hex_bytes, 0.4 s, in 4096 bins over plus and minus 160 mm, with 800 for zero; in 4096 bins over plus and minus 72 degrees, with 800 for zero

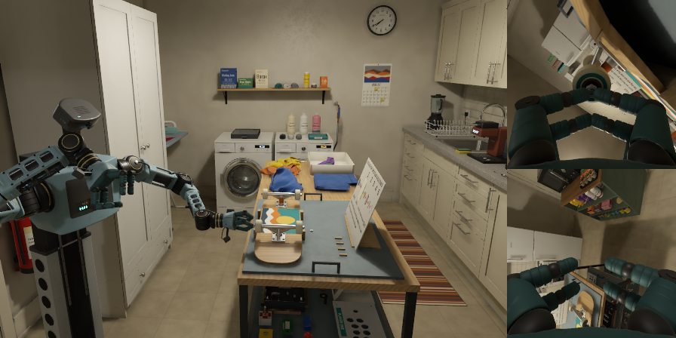R -344 345 935, 70 61 -37, -67 74 -6, 30, tips 19 -23 109, 19 23 109, -19 23 109, -19 -23 109. L 2 616 1432, 100 0 -9, 7 66 75, 3, tips 19 9 109, 19 -10 109, -19 -5 107, -19 5 107. Base. Camera 738, 0 26 96, 100 1 0

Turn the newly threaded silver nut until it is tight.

800800800800800800BA880080080080080080080080080080080080085B74D7FF7FF7F7D47FFF800800800800800800800800800800800800800800800
